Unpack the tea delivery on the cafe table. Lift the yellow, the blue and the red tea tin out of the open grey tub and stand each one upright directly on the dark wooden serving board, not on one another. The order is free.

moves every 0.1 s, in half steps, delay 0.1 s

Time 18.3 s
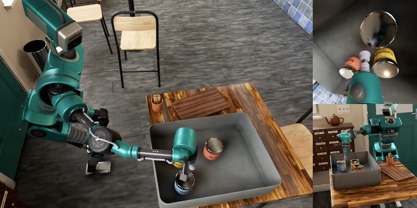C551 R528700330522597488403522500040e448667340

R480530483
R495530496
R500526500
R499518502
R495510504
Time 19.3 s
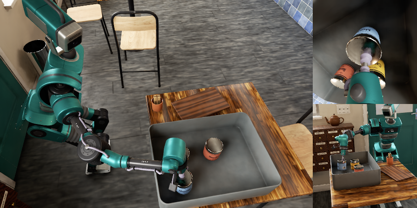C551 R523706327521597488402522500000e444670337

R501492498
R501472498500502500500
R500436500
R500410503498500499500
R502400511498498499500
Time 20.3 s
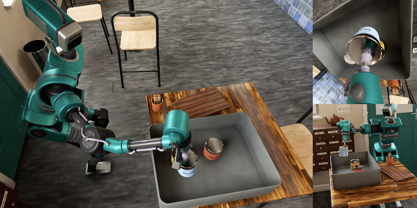C551 R525673337524596488403523494000e451658342

R507494525
hold
hold
hold
R506500522498494499500
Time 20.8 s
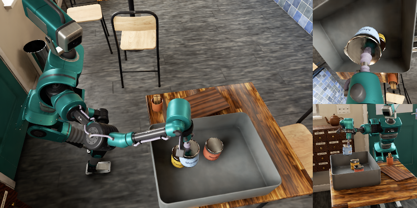C551 R526672341524596489403523491000e452657343

R513500549500488497500
R520498577500484497500
R524498595500480497500
R526500603500478497500
R527500605500478497500
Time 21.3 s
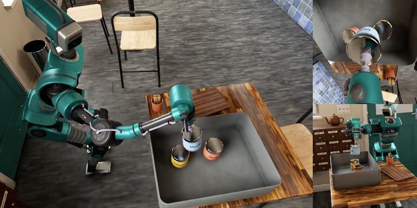C551 R532672363527596492406525475000e458658350

R529500603500478497500
R527500602500478497500
R527498602500478497500
R527498602500478497500
R527500602500478497500
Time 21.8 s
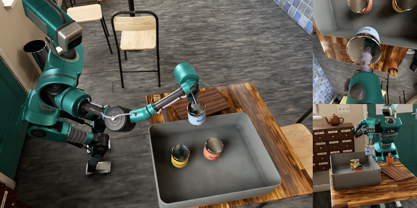C551 R539672392530595498414526456000e468657365

R527500602501478496500
R527498602501480496500
R528500600500480497500
R528508600500480497500
R526516599501482496500
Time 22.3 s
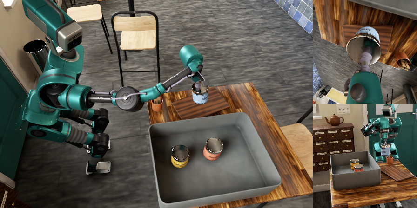C551 R547673420531595504425527439000e474654387

R525536591501484496500
R524558579501486496500
R518580560501490496500
R512592541501494498500
R507592520
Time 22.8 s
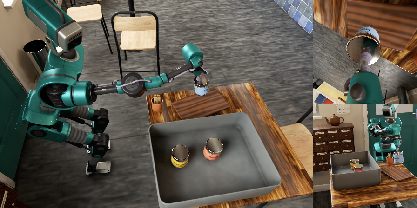C551 R552691440532594508433529431000e476659404

R502580507
R500554500
R501530498500498500530
R500514500
R500508500
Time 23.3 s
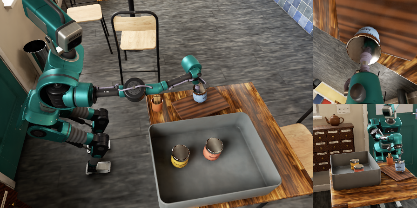C551 R552703441532594509434529431040e476666404

hold
R501504498
R507502500501502496500
R512500501502502491500
R513498502503500490500
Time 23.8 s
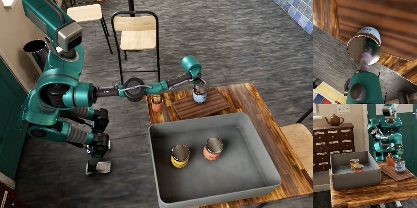C551 R553703442536593509435532431040e476666404

R516498502503500490500
R512500501502500494500
hold
R500502500
hold
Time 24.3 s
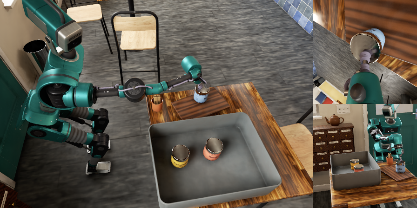C551 R556703442540591511437536432040e476666404

hold
R495484494500500497500
R489466484498500496500
R487452461496502492500
R489442440492502487500
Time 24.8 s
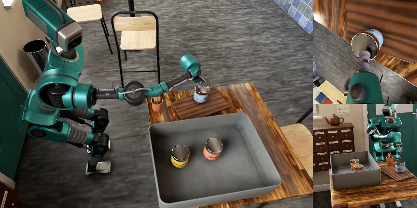C551 R554696438544590509438537431040e476666395

R495448422491502486500
R501460414492504487500
R505472409492504487500
R509478407491502486500
R510482406492502484500
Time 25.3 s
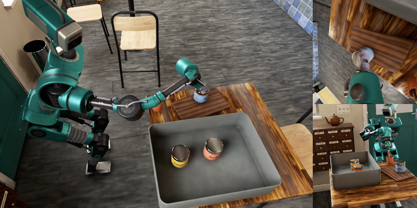C551 R554685414556583501441540430040e472664375

R510486406492502484500
R511492404491502486500
R513498405491502486500
R511502404492504484500
R508506409493504485500
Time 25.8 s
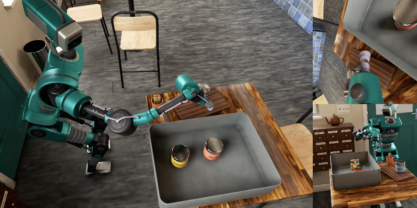C551 R558683387568573493446543428040e465666360

R505510429494502488500
R503508452494500491500
R502504477
hold
R500500500
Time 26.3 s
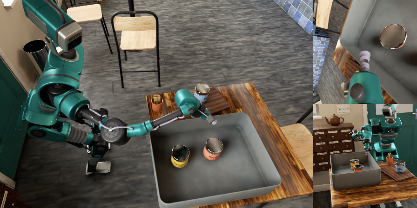C551 R558685375572568490448544427040e461668354

hold
R500502497500502503500
R497510483502502511500
R492520467502500521500
R490530453501500528500
R489542447502502534460
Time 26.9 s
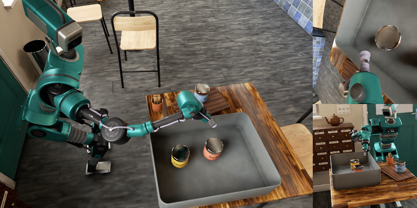C551 R557688370564576490443538427040e462667356

R490554456503502537500
R491560468502500534500
R495554484501500526500
R499544494499502514500
R500532500
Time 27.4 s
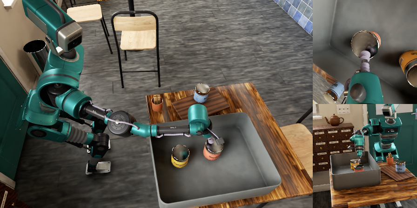C551 R555703361539592491434522428000e468667365

R498524499499500502500
R492514501
R485506504
R482504501
R483504503
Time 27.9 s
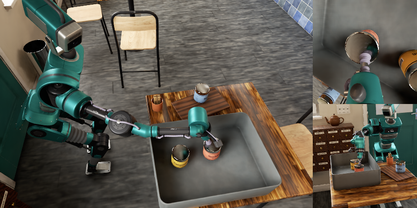C551 R553706362538592491433520428000e466669361

R490504503
R496504502
hold
hold
R500488500
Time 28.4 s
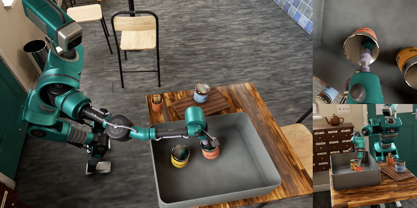C551 R551706362538592491433520428000e464670359

R501468498502502501500
R503438500500502503500
R503414502502500504500
R502404511501498506500
R499406522499496504500
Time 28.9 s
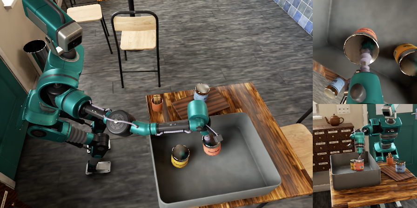C551 R552691362535593492432519429000e467659364

R498416540499492504500
R495430554501490506500
R495456551502492504500
R496480539500494503500
R499494522
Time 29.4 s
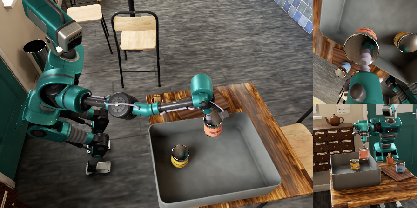C551 R550673374531595495437516424000e470650372

R500498507500498500500
R500500500
hold
R500500503
R497500520500496500500
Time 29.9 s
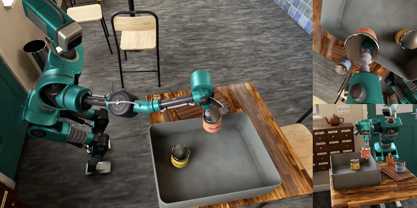C551 R550673376530595495438516424000e470650372

R495498541500492503500
R493498567501488506500
R492496586501484506500
R490498597501482506500
R490500597500482507500
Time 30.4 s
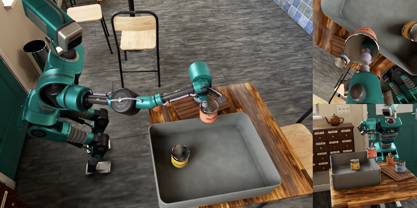C551 R548672393526596499446514417000e472650379

R490508594500482507500
R492522591500482507500
R494550575500484507500
R497572558500488507500
R501586536501492506500
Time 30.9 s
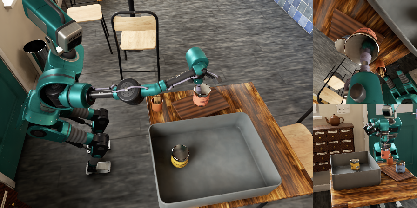C551 R546681417519598502459509409000e475655391

R503592520501496506500
R502584507501498506500
R503568502499500504500
R502544501
R500526500499500502530
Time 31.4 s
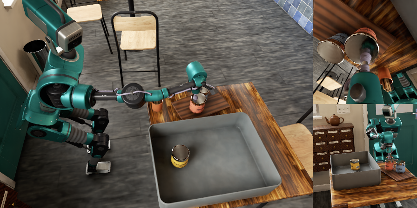C551 R547703421513599502461507408000e476664394

R501510498
hold
hold
hold
R506500499501500498500
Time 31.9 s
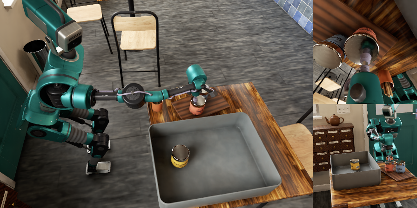C551 R547704421513599502461507408040e476664395

R510496500501500496500
R507496500501500496500
hold
hold
R496482495498502496500
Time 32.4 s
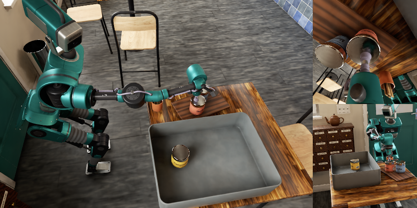C551 R548704421515599503461508408040e476664395

R492462487496502492500
R483444465495500484500
R474438444492500474500
R469446425489502467500
R467458416489502467500
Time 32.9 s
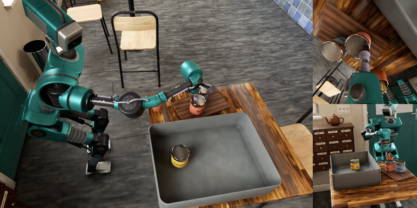C551 R544692413528596498462509408040e473663379

R466468411489500467500
R466476408488500469500
R467484406488502469500
R468490405489502467500
R467496406489500467500
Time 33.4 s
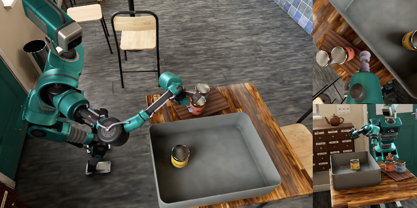C551 R534684386560579486464511407040e453665345

R468504412490500470500
R475508429492502477500
R482508450495502484500
R491506476497500490500
hold
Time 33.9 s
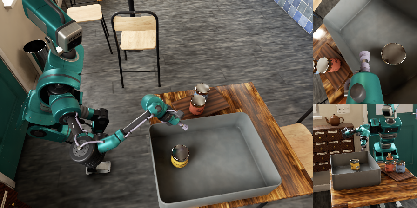C551 R528685367576562481466513407040e437666333

hold
hold
hold
R494506488502500511500
R485512477505500524500
R480518470506502529500
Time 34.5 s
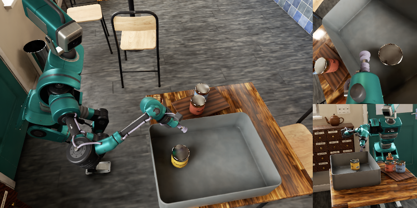C551 R526686365573566481466512407040e436665332

R480520470506502532500
R480524470508500533500
R481528471508500533460
R482532474507500535500
R485534479507500535500
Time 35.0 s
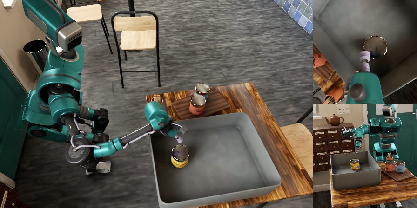C551 R521693357549586486462506408040e437666333

R489538484508502533500
R494542491506502532500
R498538496503500522500
R498532499502500511500
R499526502502500504500
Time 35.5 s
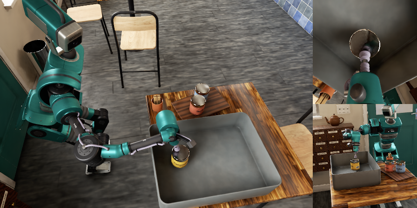C551 R519703353524597491461501408000e442668336

R500522500
R497514500
R493506502
R494502501
hold
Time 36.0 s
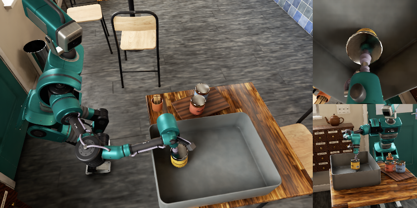C551 R518706354523597492461501408000e441669336

hold
R500486500
R500466500
R500434500500502500500e508476503
R502412501e512468507
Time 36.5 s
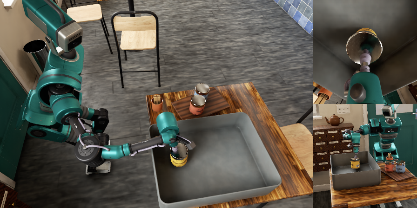C551 R518701354522597492461501408000e442666336

R504402508500498500500
R505402521499494502500
R506412539499490502500
R509426556500488500500
R509454556500488500500
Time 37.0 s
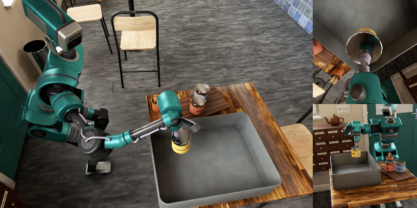C551 R519676360521598493465501406000e450658342

R505480544500490500500
R503494522
R501498508
hold
hold
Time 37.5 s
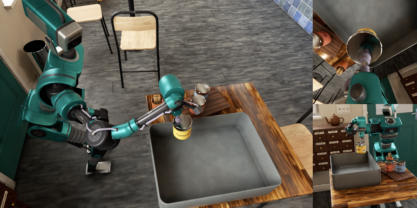C551 R520671368521598494471501404000e453657345

R503500520500494500500
R506500542500490500500
R510498567500484500500
R512498585500480500500
R513500594500478500500
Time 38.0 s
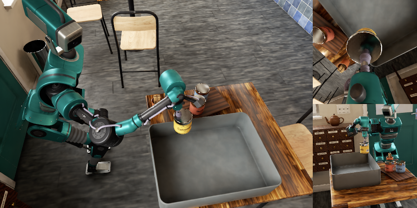C551 R522671380521598496480501402000e459657351

R513500597502476501500
R513498597502476501500
R514498595500478500500
R514500595500478500500
R514502595500480500500
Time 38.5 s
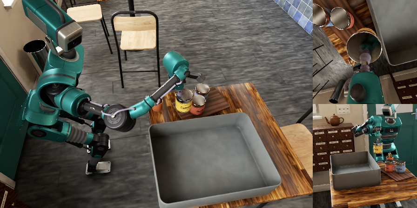C551 R525671407519598501502501400000e469656367

R513514594500480500500
R512530585500482500500
R509556562500486500500
R507582535500492500500
R503594512502498501500
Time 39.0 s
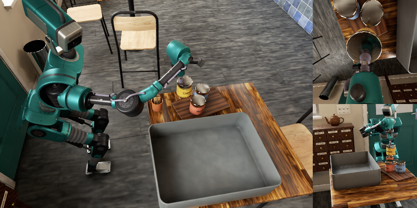C551 R528681428518598504518500402000e473661380

R502594501502500501500
R500580500
R500560500500500500500
R500540500
R500526500499500502530
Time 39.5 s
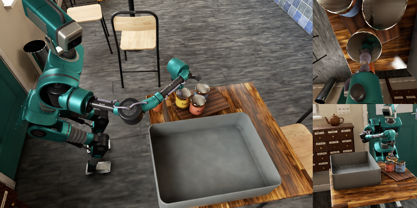C551 R529703429516599504519501402000e473671378

R500510500
hold
hold
hold
hold
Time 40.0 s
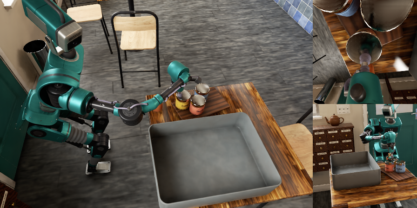C551 R529705429516599504519501402040e473671379

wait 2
R496488499501500496500
R491470498503500490500
R490458497505500479500
R487450498507500470500
R484450495508500466500
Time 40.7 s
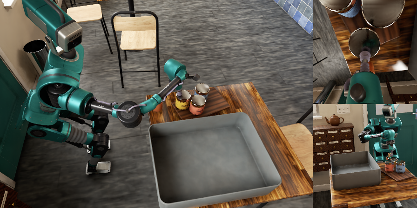C551 R527698429528596507519501402040e471669372

R479452495509500464500
R476456495509500464500
R475458494508500466500e476486452
R473458493508500466500
R469460492508500466500
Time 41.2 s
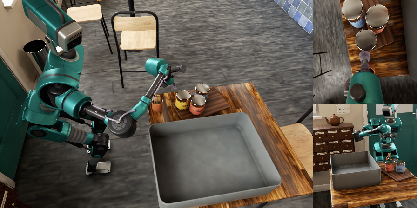C551 R520685427559580514519503402040e464666358

R469466495508500469500
R474474495506500475500
R485486497503500485500
hold
hold
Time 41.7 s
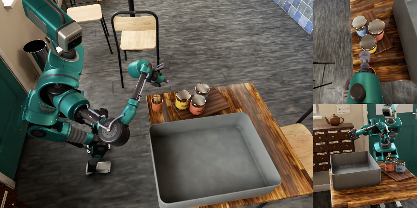C551 R514678426575564518520504402040e460666352

hold
hold
R500500500
hold
hold
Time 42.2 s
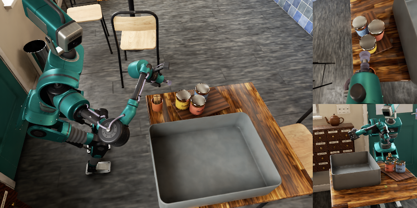C551 R514678426575564518520504402040e460666352

hold
hold
hold
hold
hold
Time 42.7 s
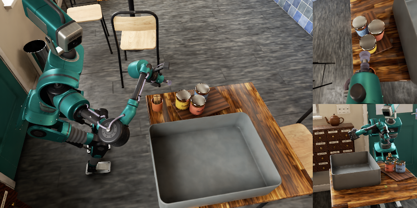C551 R514678426575564518520504402040e460666352

done
